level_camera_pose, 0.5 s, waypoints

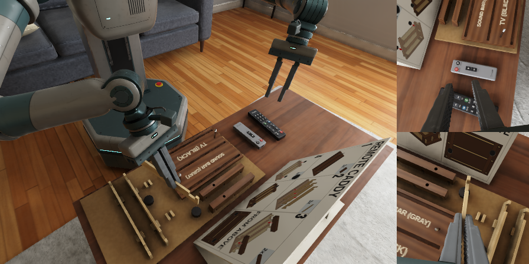R -49 485 279, 34 91 -25, -59 0 -81, 5. L 269 422 572, -22 91 -36, -85 1 52, 32. Camera 1014, 3 73 68, 100 -3 0
R488621320534591475441500419005 L567606393478591464415501552032

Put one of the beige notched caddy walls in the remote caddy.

R500621340542591500501500400000 L567605393
